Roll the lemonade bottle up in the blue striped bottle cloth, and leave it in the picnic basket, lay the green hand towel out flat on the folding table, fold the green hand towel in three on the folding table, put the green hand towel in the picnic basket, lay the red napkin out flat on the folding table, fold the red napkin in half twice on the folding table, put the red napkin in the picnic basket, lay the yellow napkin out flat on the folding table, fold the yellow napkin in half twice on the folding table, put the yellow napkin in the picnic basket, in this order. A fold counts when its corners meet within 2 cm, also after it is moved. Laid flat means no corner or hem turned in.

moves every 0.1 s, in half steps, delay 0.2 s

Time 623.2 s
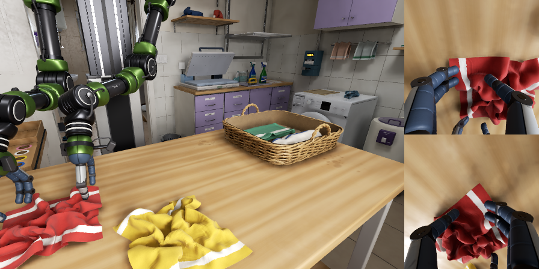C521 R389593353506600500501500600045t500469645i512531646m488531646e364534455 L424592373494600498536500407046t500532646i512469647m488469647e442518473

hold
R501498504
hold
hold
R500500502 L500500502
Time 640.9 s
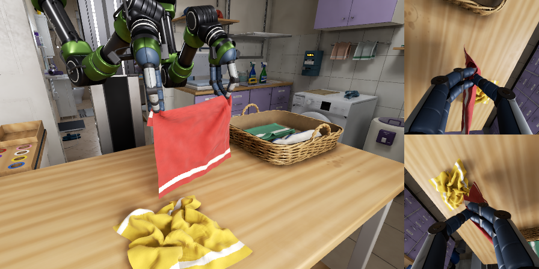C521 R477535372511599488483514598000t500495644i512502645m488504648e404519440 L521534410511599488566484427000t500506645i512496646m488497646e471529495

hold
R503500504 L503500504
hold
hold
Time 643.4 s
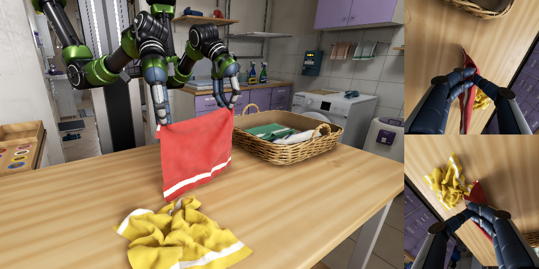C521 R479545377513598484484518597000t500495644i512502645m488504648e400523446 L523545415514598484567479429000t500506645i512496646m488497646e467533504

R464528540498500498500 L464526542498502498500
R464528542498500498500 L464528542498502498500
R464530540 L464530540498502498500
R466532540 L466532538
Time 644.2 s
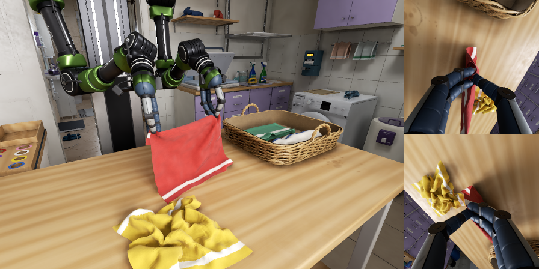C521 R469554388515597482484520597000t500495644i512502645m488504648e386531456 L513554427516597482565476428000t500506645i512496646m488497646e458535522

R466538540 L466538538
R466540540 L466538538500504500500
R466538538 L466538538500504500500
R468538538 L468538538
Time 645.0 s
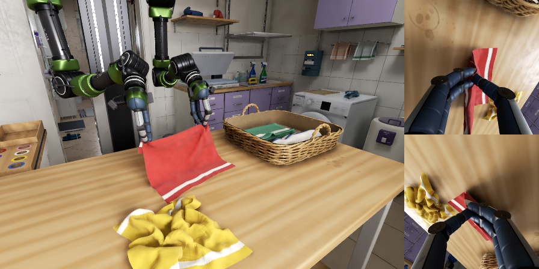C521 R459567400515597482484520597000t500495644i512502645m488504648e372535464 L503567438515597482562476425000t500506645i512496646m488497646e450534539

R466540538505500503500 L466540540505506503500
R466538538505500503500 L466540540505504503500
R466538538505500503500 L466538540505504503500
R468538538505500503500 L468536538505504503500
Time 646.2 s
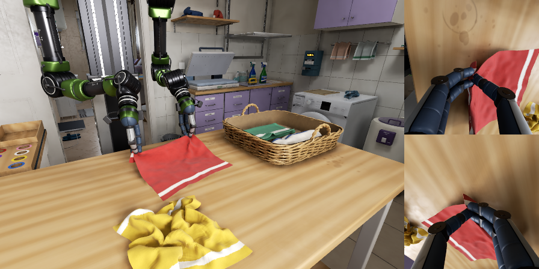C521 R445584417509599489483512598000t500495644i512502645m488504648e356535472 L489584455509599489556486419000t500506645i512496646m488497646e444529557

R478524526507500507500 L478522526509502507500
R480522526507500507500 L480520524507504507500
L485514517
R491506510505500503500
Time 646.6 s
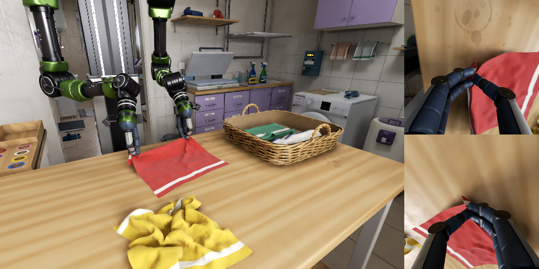C521 R441588421506600494483507598000t500495644i512502645m488504648e354535472 L486588460506600494556492417000t500506645i512496646m488497646e444528559

L497502505502500502500
hold
hold
hold
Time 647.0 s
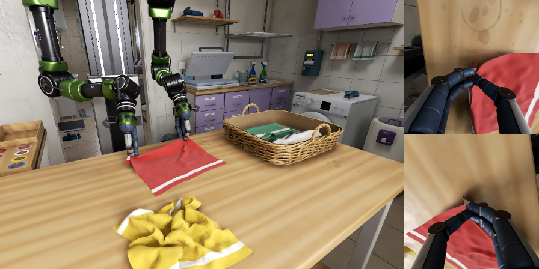C521 R440590424503600497483504598000t500495644i512502645m488504648e354535472 L484590462503600496555495416000t500506645i512496646m488497646e444528560

hold
hold
R500500502
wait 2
R500500500
hold
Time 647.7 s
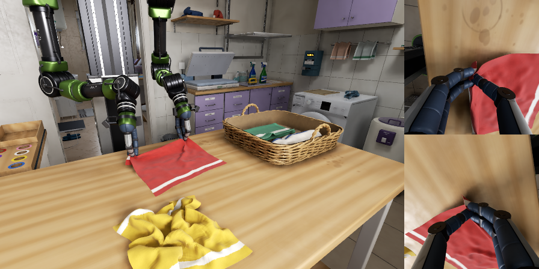C521 R440590424503600497483504598000t500495644i512502645m488504648e354535472 L484590462503600496555495417000t500506645i512496646m488497646e444528559

hold
R501494496502500502500 L502494498502500502500
R505488493505500503500 L505488495505500503500
R506488489507500505500 L509488490507500505500
R508492488507500505500 L510492488507500505500
R508498487505500505500 L512498488
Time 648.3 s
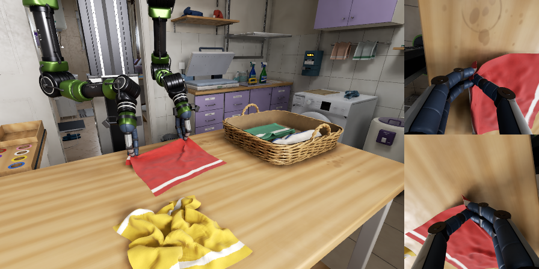C521 R440590423503600498483503598000t500495644i512502645m488504648e355535472 L484590461502600497555496417000t500506645i512496646m488497646e444529559

R510502486 L512502488505502503500
R510506486503500504500 L510506488
R510508488 L510508488
R510510488 L510510488
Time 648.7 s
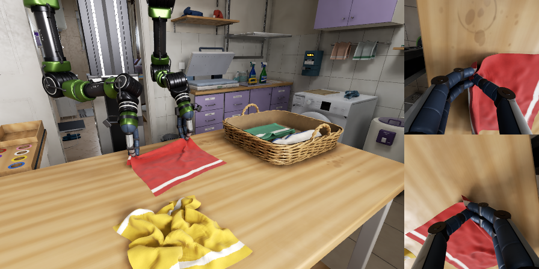C521 R442589421500600501483499599000t500495644i512502645m488504648e359535471 L486589459500600501555500416000t500506645i512496646m488497646e444530554

R511512490 L510510488
R509512490 L508512488
R509512490498500498500 L508512488498502500500
R509512490 L507514491498502498500
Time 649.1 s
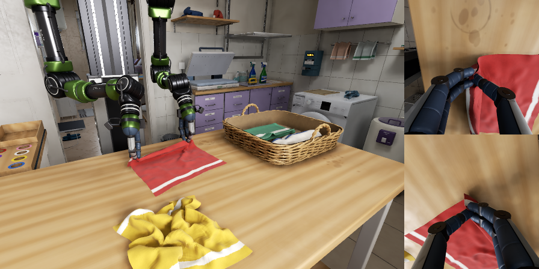C521 R443591419499600502483498598000t500495644i512502645m488504648e362535469 L488591457499600501554502416000t500506645i512496646m488497646e445531551

R507514491 L507514491
R507514491 L507514491
R507514491 L507514491
R507514491500500498500 L507514493
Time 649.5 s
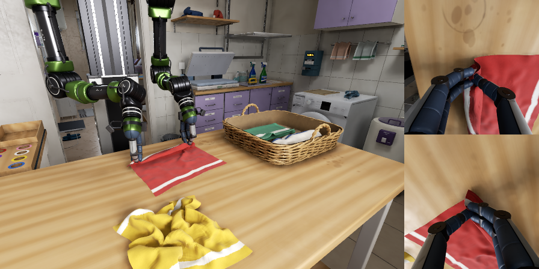C521 R445593417499600501483499598000t500495644i512502645m488504648e363535469 L489593456500600501554501416000t500506645i512496646m488497646e446532549

R505514493 L507514493
R503510495
hold
hold
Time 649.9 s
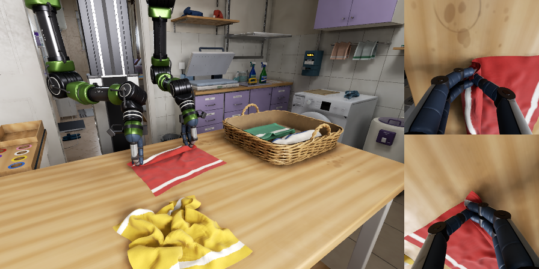C521 R446595416500600501483499598000t500495644i512502645m488504648e365535468 L491595454500600501553501415000t500506645i512496646m488497646e446532547

hold
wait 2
R497500505498500498500 L495500505498500498500
R491500510495500497500 L491500510495500497500
R488500514493500495500 L488500514493500495500
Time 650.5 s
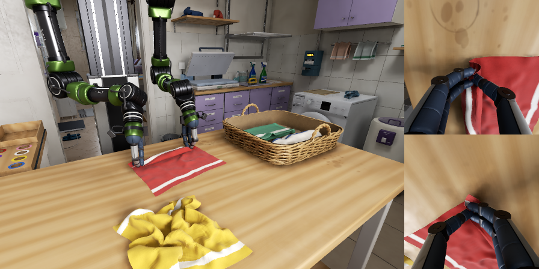C521 R447596415500600501483499598000t500495644i512502645m488504648e365535468 L491596454500600500553500416000t500506645i512496646m488497646e446532547

R486500514493500495500 L487498516493500495500
R486500514493500495500 L487498516493500495500
R488498512493500495500 L488498514495500495500
R489500510 L492500512
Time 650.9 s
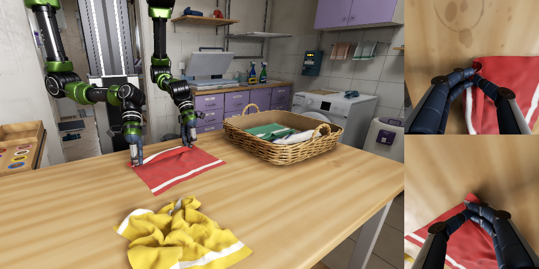C521 R445596417502600497483503598000t500495644i512502645m488504648e362535469 L490596455502600497554496416000t500506645i512496646m488497646e445531550

R493500507 L495500507497500496500
R496498503500500498500
R498498502
hold
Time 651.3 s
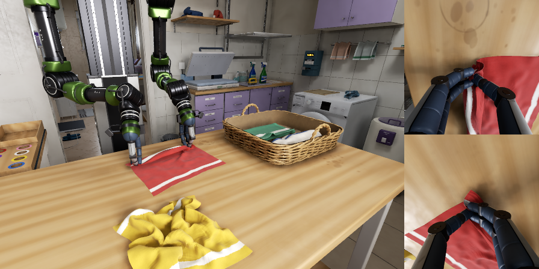C521 R444596418504600495483506598000t500495644i512502645m488504648e359535471 L488596457505600495553493416000t500506645i512496646m488497646e444530553

hold
hold
hold
L500500502
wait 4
L498500500
R500502500 L498502500
R500506500 L498504500
L500506502
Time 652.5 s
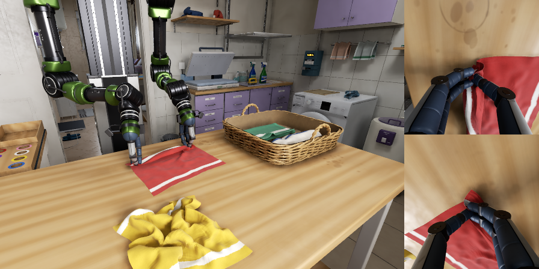C521 R444596418505600495483506598000t500495644i512502645m488504648e358535471 L489596457505600495553493416000t500506645i512496646m488497646e444530554

R498508502 L500508502
R498498500 L498498500
R498498500 L498496500
hold
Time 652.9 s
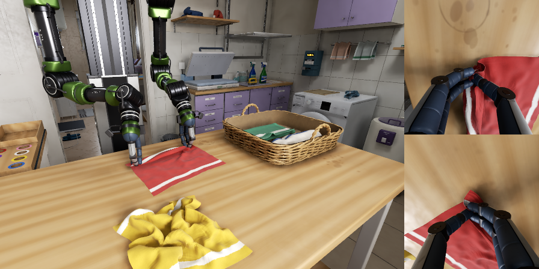C521 R444597418505600495483506598000t500495644i512502645m488504648e359535471 L489597457505600495553493416000t500506645i512496646m488497646e444530554

hold
hold
hold
R498500502
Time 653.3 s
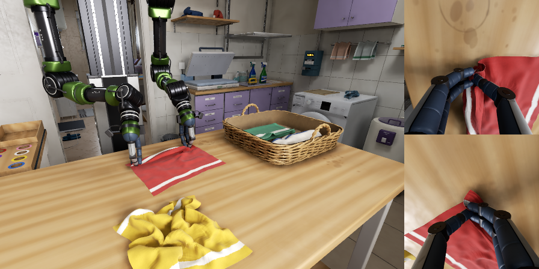C521 R444596418505600495483506598000t500495644i512502645m488504648e359536471 L488596457505600495553493416000t500506645i512496646m488497646e444530554

hold
R498502502 L500502500
R498504500
L500504500
R500506500
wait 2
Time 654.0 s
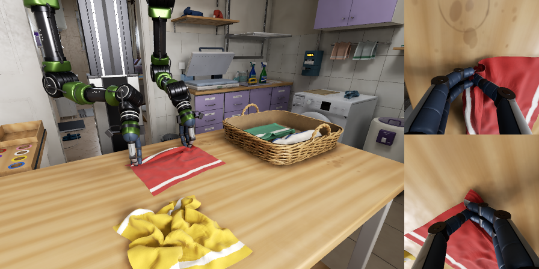C521 R444597418505600495483506598000t500495644i512502645m488504648e359535471 L489597457505600495553493416000t500506645i512496646m488497646e444530554

R498504500
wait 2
Ri500481489
R496504503498500500500t500517489i500490493m500484490 L497500505t500482489i500513493m500513492
R495504507t500495499i500510500m500506498 L495500507498500498500t500504498i500492499m500492499
R491504510496500501500t500479502i500524502m500522500 L493500509t500521501i500477501m500481500
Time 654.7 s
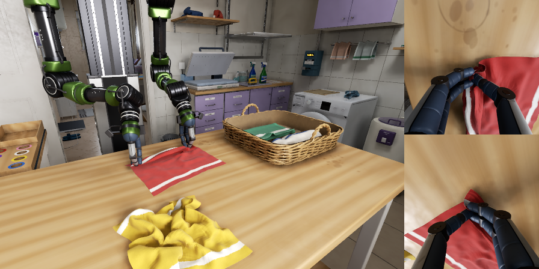C521 R444597418505600495483506598000t500495644i512502645m488504648e359535471 L489597457505600495553493416000t500506645i512496646m488497646e444530554

R489502510496500499500t500473502i500524502m500521499 L493500509495500497500t500524502i500475501m500473501
R489498510494500499500t500476502i500527502m500528500 L492498512495500497500t500522502i500479501m500475501
R489500510t500489501i500523501m500523500 L490498512495500497500t500510500m500479500
R490502512496500499500t500497500i500521501m500519500 L490500512495500497500t500504500i500493500m500483500
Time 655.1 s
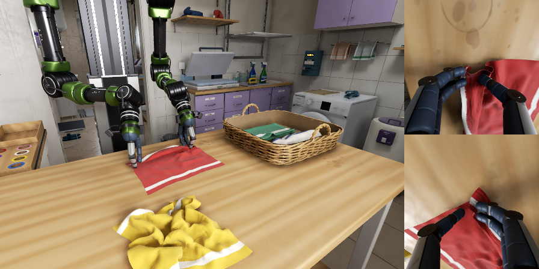C521 R443597419505600493483508598027t500475645i512518645m488519646e357535471 L488597458506600493553491416029t500525645i512477646m488481645e444530555

R490502512496500499500i500516501m500512500 L492500512i500498500
R490504512494500499500t500501500 L494502511496500499500m500491501
R489504510i500508501m500502500 L492502512496500499500t500496499i500503500m500499501
R489506510i500505502m500499501 L492502512t500489498i500508499m500508501
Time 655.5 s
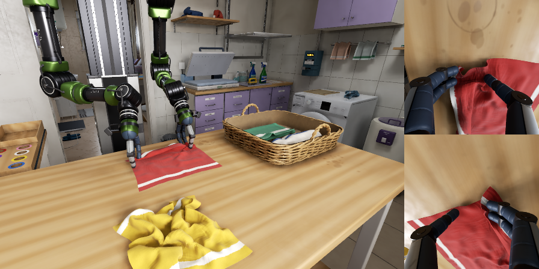C521 R442596420506599491483510598051t500468645i512535645m488539645e355535472 L487596459507599491553489416047t500531645i512468646m488466645e444528558

R489504510i500503502m500497501 L492504512498500498500t500483495i500513497m500514499
R489504510i500502502m500496501 L492502512t500485496i500512497m500512499
R487504510498500500500i500502502m500495501 L493502509t500493499i500507499m500508500
R487504510i500502502m500495501 L493500509t500500501m500503501
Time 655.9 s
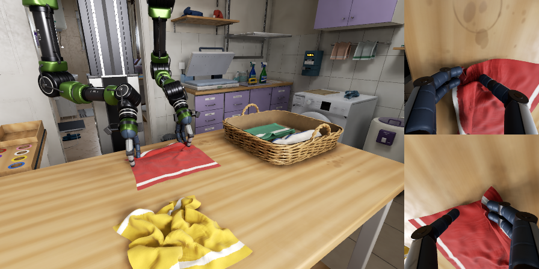C521 R441596422506599489483512598050t500469646i512535646m488537646e353535472 L486597461508599490553487416026t500519643i512477645m488475645e443527561

R487504510i500502502m500495501 L493500509t500502502i500500501m500500501
R487506510i500502502m500496500 L491502510t500502502i500500501m500499501
R489506508i500502502m500497500 L491502510t500502502i500499501m500498501
R489504508m500498500 L491502510t500502501i500499501
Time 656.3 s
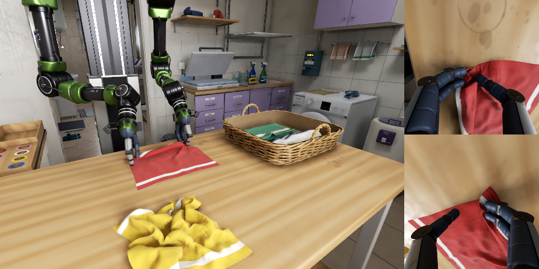C521 R439596423506599489483512598045t500469646i512532646m488531647e352535473 L485597463508599489553487416018t500516643i512482645m488480645e443527563

R489504508 L493502509
R489504510 L493502509t500501501
R489506510m500501500 L493502509t500501501m500497502
R489504510 L492504512m500496502
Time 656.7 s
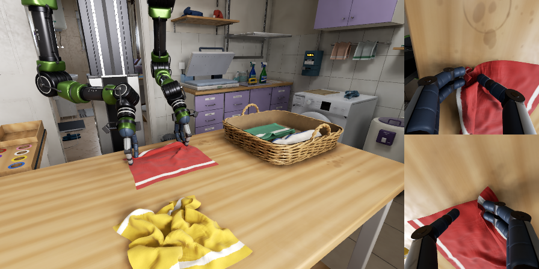C521 R438596424506599489483512598043t500469646i512529647m488529647e350535473 L484597464508599489553486416021t500518644i512480646m488481645e443526564

R487504510 L492504512i500500501
R487504510 L492504512m500496502
R489506510i500507501 L492504512
R489506508 L494504511m500496502
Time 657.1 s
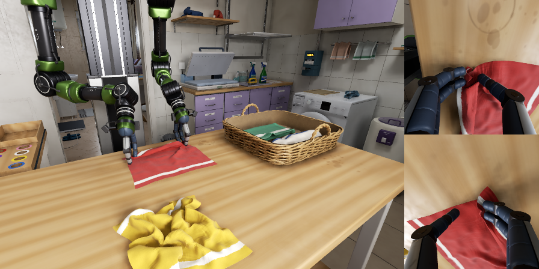C521 R437596426505599489483512598043t500469646i512528647m488530647e349535473 L483597465508599489553486416021t500519645i512481646m488482645e443525566

R491504508 L493504509t500499500
R491504508i500508502 L495504507
Li500499501m500496502
Ri500508501
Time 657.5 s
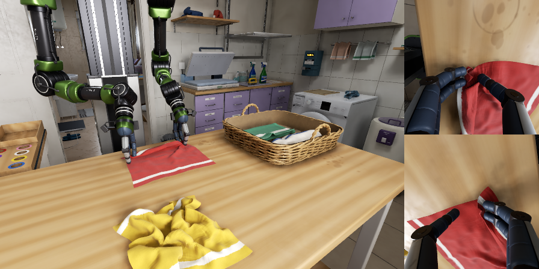C521 R436596427506599489483512598043t500469646i512529647m488530647e347534474 L482597466508599489553486416020t500519645i512482646m488483645e443524567

hold
Lt500499500i500499500
Lm500496501
R498504500t500499500i500507501m500501500 L498502502
R498500500 L498500502t500503500i500497500m500494501
R498496500i500507501 L498494502t500509500i500491501m500490502
R498490502 L500488502t500513500i500488501m500487502
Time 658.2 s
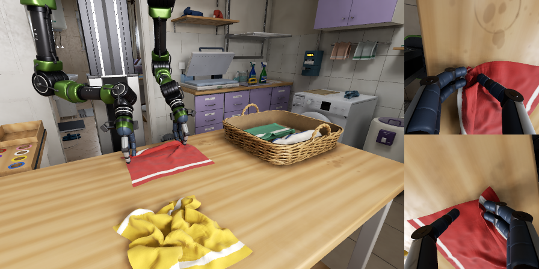C521 R435596427505599489483512598044t500469646i512531646m488530647e346534474 L481597467508599489553486416018t500518645i512483646m488483645e443524568

R498484502 L500482502t500511500i500489500m500488501
R500478502i500501501 L500478500i500493500m500490501
R500474500i500496500 L500476500m500496500
R502470498i500494499 L502470498m500499500
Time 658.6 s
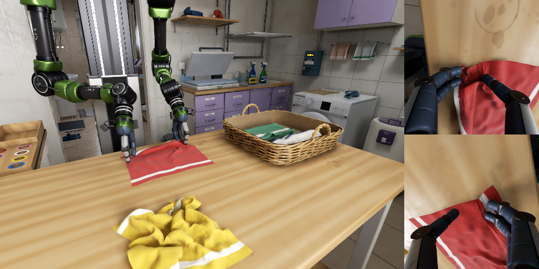C521 R435595427505599489483512598048t500468646i512537647m488531647e346534474 L481596467508599489553487416040t500529645i512472647m488472646e443524568

R503466495 L503466495
R505462491500498500500 L505462493
R505460491502496502500 L504458489502500502500
R506456489505490503500 L506456487505500503500
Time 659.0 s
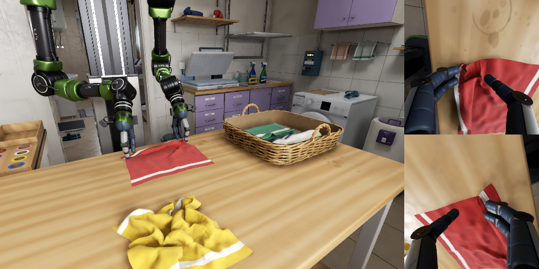C521 R435590427506599488483512598046t500468646i512532647m488531647e346534474 L482591467508599489553487416046t500532645i512469647m488468647e442524569

R506456489507486505500 L508452485507500505500
R506452489507484507500 L510448484509498507500
R507454491507482507500 L510446484510498509500
R505462493 L508458488
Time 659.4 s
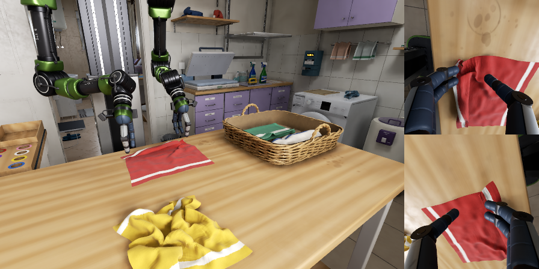C521 R436584425505599491479510597046t500468646i512532647m488531647e348535474 L483585465507599491553489416046t500532645i512469647m488468647e442525566

R501478496505492503500
L500490498502500502500
hold
hold
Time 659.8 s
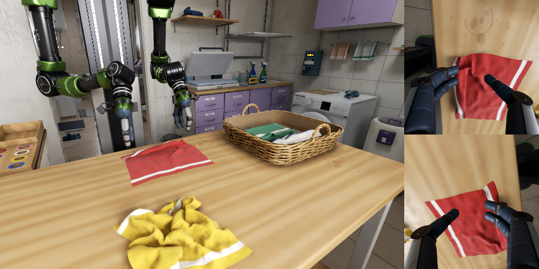C521 R437578424502600494471506595046t500468646i512532647m488531647e350535474 L484578463503600495554494416046t500532645i512469647m488468647e443527561

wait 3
L500500500
hold
L500500500
hold
hold
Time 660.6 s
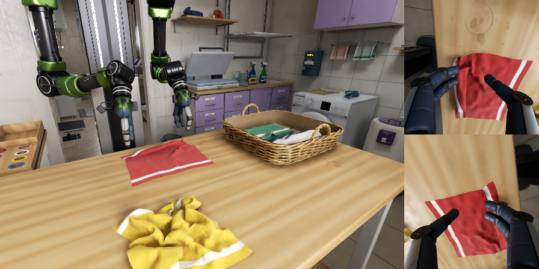C521 R437577424502600495471505595046t500468646i512532647m488531647e351535474 L484577463503600496554495416046t500532645i512469647m488468647e443527561

R505502495500496500500t500492500i500507500m500508500 L506502489t500508500i500492500m500493500
R512504486500492500500t500484500i500515500m500516500 L514504477502498500500t500516500i500484500m500485500
R515506481502490502500t500477500i500523500m500523500 L521506466502498502500t500523500i500477500m500477500
R516508477502488502500t500474500i500526500m500526500 L522506464t500526500i500473500m500473500
R517510479502488502500t500478500i500525500m500525500 L522508464502498502500t500522500i500478500m500478500
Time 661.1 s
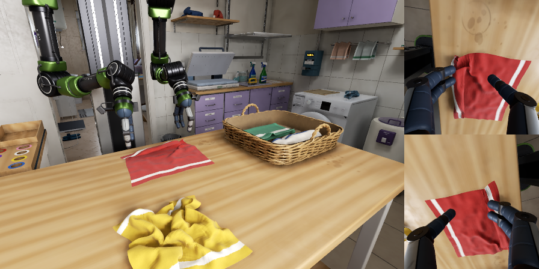C521 R438578423502600495468505595065t500458646i512541647m488540647e352535473 L485578461503600496555495416065t500542646i512459647m488460647e443528559

R517510479502488502500t500484499m500517499 L521508466502498502500t500516499i500484499m500484499
R515510481502488502500i500508499 L519510468504498501500
R513510482502488500500 L517510471t500504500
R512512484504488499500 L516510473502498502500i500498500m500498500
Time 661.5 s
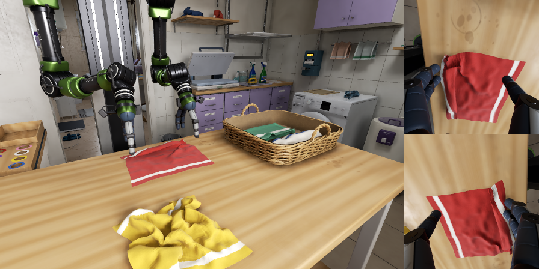C521 R441579419501600497462503592118t500432646i512568647m488568647e355535472 L489579455502600497556497417117t500568646i512434647m488434647e445531551

R512510484504488499500 L516510473502498502500
R510512486504488501500 L514512475502498502500
R510512486502488502500 L513512478502498502500
R508512488502488502500 L511512480502498502500
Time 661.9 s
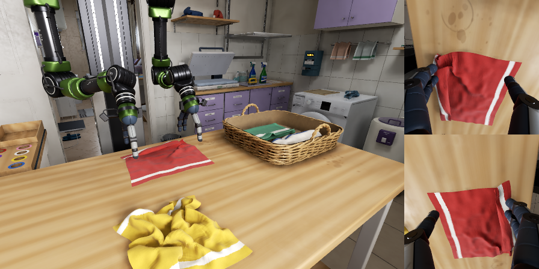C521 R443581417501600499456501590121t500430645i512569647m488569647e358535471 L492581450501600499556499417123t500570646i512431647m488431646e448533545

R507514491502490502500 L509512482
R505514491 L510514484
R505514491 L508516487
R505516493 L508516487
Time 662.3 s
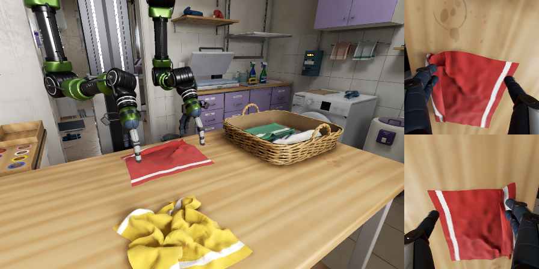C521 R445584415499600500451499587121t500430645i512569647m488569647e360536470 L494583447500600501557501418123t500570646i512431647m488431647e449534540

R505516493 L508516487
R505518493 L508518488
R503520493 L506518489
R503520493 L507520491
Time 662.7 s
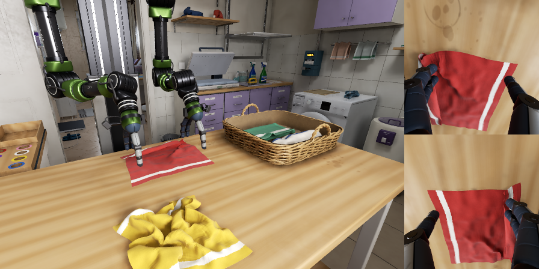C521 R446586413499600501450499587121t500430645i512569647m488569647e361535469 L495586444500600501557501418123t500570646i512431647m488431647e450534538

R501520496 L507520491
R501520496 L505522491
R501522496 L503522493
R502524498 L501522496
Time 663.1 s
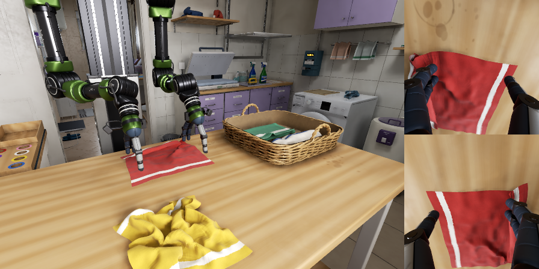C521 R446590412499600501450499587121t500430645i512569647m488569647e362535469 L496589443500600501557501418123t500570646i512431647m488431647e451535536

R502522498 L502522498
R500516500
L500508500
R498502502
